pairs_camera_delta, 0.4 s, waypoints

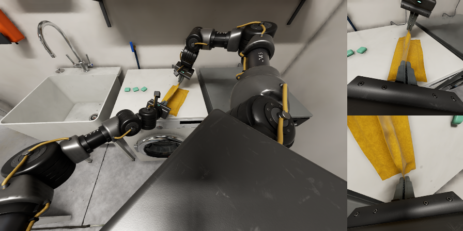R 45 -235 782, -19 36 91, -87 -49 2, 2. L -49 -70 653, 27 -39 88, 89 46 -7, 2. Camera 555, 0 -61 -79

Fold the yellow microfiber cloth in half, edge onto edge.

R: position x=+8 y=+9 z=+5 rotation rx=+0.3 ry=-1.0 rz=+0.7 grip=-2 | L: position x=+8 y=+10 z=+5 rotation rx=+1.1 ry=-1.0 rz=+0.8 grip=-2
